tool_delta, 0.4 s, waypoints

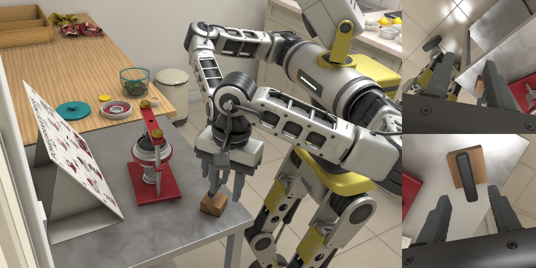R 67 676 810, 0 100 0, 91 0 -42, 46. L 69 510 569, 0 100 0, -89 0 45, 36. Base. Camera 803, 2 56 83, 100 -4 0

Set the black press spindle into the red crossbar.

R505500509500500500496 L500500500500500500500
